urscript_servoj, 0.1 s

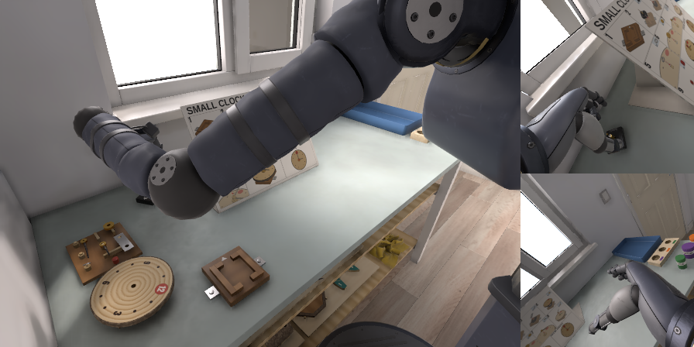R joints -25 32 16 133 66 -38 53, 435 -222 261, 36 88 -30, 92 -39 -3, 96, tips 15 -12 123, 21 106 124, 4 106 125, -13 107 122, -28 104 102. L joints -11 53 33 70 91 -67 -57, 416 627 118, 15 -12 -98, -95 24 -18, 50, tips 15 -2 124, 15 -92 125, 6 -44 74, -10 -40 66, -22 -39 60. Torso joints 742. Base. Camera -274 444 497, 84 -13 -52, -15 -99 0
servoj([-0.4333, 0.5589, 0.2828, 2.3198, 1.1520, -0.6680, 0.9282]) # right
rq_move(0) # right
set_thumb([0.015, -0.012, 0.123]) # right
set_index([0.021, 0.106, 0.124]) # right
set_middle([0.004, 0.106, 0.125]) # right
set_ring([-0.013, 0.107, 0.122]) # right
set_little([-0.028, 0.104, 0.102]) # right
servoj([-0.1970, 0.9212, 0.5753, 1.2142, 1.5804, -1.1629, -0.9968]) # left
rq_move(122) # left
set_thumb([0.015, -0.002, 0.124]) # left
set_index([0.015, -0.092, 0.125]) # left
set_middle([0.006, -0.044, 0.074]) # left
set_ring([-0.010, -0.040, 0.066]) # left
set_little([-0.022, -0.039, 0.060]) # left
set_torso([0.742])
set_base([0.000, 0.000, 0.0000])

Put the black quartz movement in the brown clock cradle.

servoj([-0.4344, 0.5592, 0.2837, 2.3199, 1.1539, -0.6674, 0.9269]) # right
servoj([-0.0411, 0.9944, 0.4021, 1.0587, 1.5283, -1.1754, -1.1557]) # left
set_index([0.014, -0.091, 0.125]) # left
set_little([-0.021, -0.039, 0.060]) # left
set_base([0.000, 0.000, 0.0002])
